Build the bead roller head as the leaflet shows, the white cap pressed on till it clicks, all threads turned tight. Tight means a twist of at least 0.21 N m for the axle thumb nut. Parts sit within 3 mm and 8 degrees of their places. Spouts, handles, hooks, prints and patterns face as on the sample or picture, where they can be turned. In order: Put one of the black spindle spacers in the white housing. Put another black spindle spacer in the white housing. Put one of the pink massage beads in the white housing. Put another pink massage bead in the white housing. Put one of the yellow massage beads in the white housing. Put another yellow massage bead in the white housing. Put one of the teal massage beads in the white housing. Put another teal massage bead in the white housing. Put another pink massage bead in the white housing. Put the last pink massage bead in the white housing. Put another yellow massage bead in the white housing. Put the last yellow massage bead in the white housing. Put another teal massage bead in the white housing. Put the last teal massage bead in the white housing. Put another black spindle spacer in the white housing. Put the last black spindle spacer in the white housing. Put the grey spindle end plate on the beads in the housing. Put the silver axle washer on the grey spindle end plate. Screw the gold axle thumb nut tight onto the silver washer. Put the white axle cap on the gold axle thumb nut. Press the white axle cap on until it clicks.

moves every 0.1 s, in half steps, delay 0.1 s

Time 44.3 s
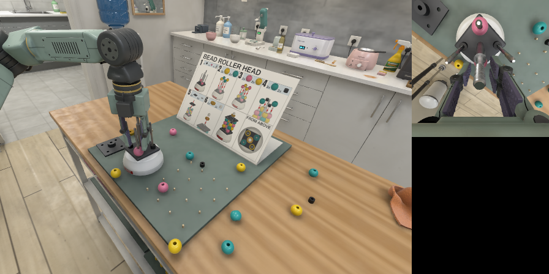C535 R456582360500600500600500499035e369535382

R502402497e516464484
R513418478500506500500
R525446454500512500500
R536494436500516500500e560498506
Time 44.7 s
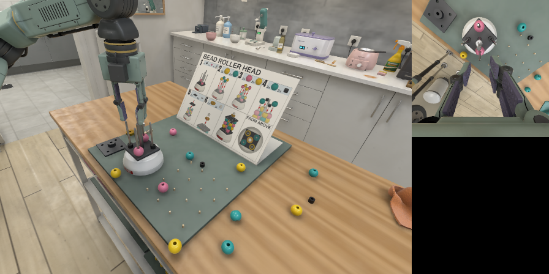C535 R457561358500600500600500497035e373527378

R543534425500518500500e574526521
R545554422500520500500e575524515
R545558422500522500500e570512505
R545556422500522500500e573514502
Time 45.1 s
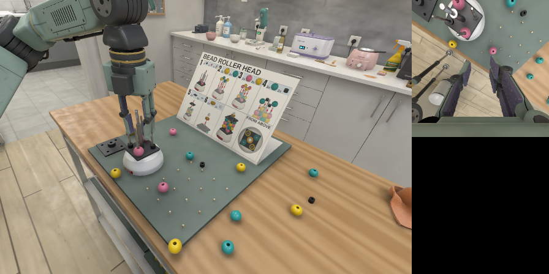C535 R466565343500600500599500484035e387529380

R545558422498522499500e589536507
R545558422498522499500e591542504
R543556425498520499500e583526489
R542556423500520500500e580514480
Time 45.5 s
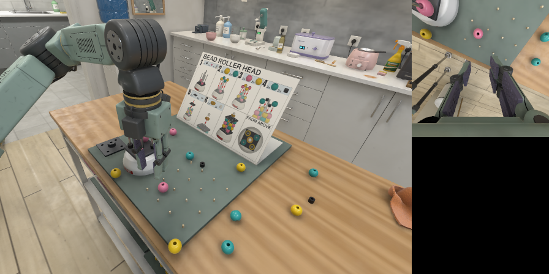C535 R475578326500600500595500468035e406534380

R542554423500520500500e580512476
R542554427498520499500
R540552430498520499500
R533540445499516497500
